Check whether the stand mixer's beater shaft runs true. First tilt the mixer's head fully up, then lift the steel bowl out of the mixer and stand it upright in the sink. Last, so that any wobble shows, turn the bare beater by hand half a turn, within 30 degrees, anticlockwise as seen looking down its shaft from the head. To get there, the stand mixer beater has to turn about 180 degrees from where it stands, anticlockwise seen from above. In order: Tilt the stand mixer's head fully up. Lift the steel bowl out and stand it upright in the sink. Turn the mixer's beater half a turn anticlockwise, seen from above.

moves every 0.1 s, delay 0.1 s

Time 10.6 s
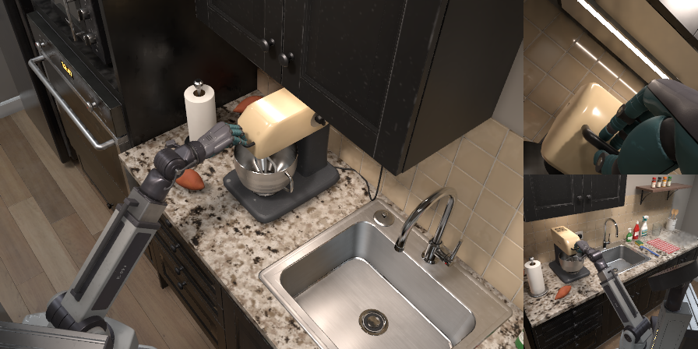C547 R482781548561564546552423538009t515537622i521561622m504561624r487561619l472558608e426786498

Rt502516493i499495499m500493497r500498499l500501500
R501499502t504528485i499485496m501488495r500496499
R502492503501500499500t505534479i499481493m501486493r501494498
R504482504502500497500i500484494
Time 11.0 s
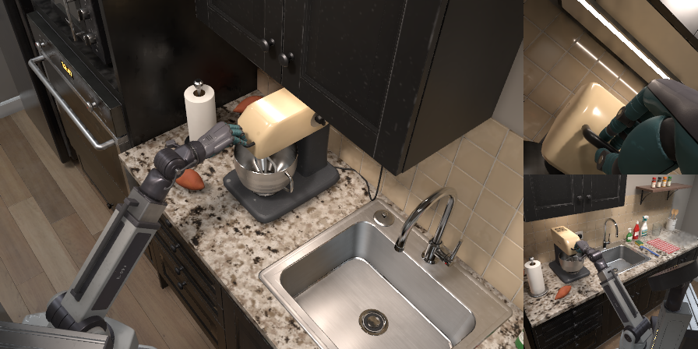C547 R482780548562564546551423538005t515538622i520558622m504559623r487560619l472558608e426785498

R506471506503500496500t506536478i500485495m500486494l500498500
R508464507504500495500m500488495r500498499
R511461509504500495500
R513461511504500495500m501487494
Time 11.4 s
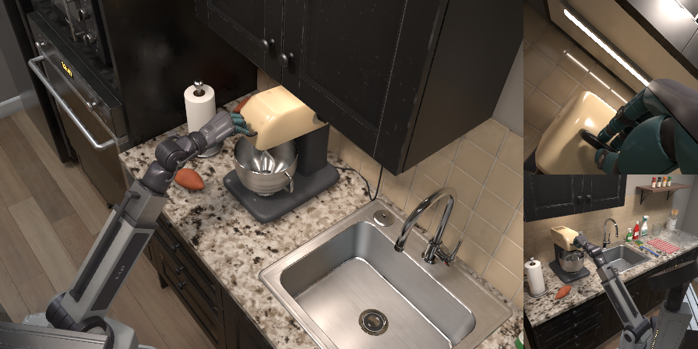C547 R485769550565559548547419536005t515539621i522558622m503559623r488558618l472557607e427780500

R515462513504500495500
R517464513505500494500
R517468513504500494500t506534479i498484494m502485493
R516473513504500495500
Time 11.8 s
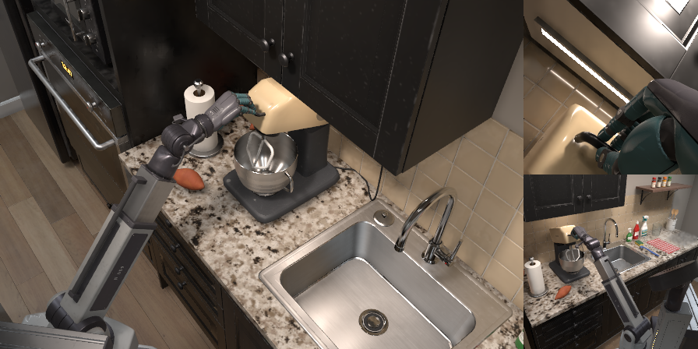C547 R491753554569552551541414531004t515540621i522559622m503560624r488558618l472556607e434768505

R514478512503500496500
R512483510503501497500t504526487i499487496m500488495r500499500
R508490507t501509497i500496499m500496499r500500501
R505496504501500499500t500499500i501501500m500501500r500501500
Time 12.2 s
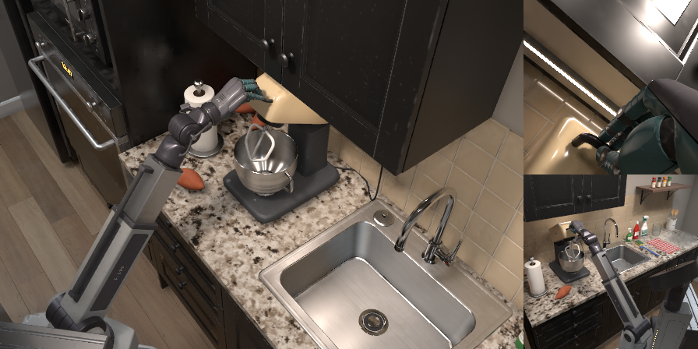C547 R495745558571547552538412528004t515540621i521559622m504560624r488558618l472556607e438763508

Rr500502500l500501500
Rt500500499i500502500m500502499l500502500
Ri500502500m500502500r500502500
Rt500499499i500504500m500504500r500503500l500504500
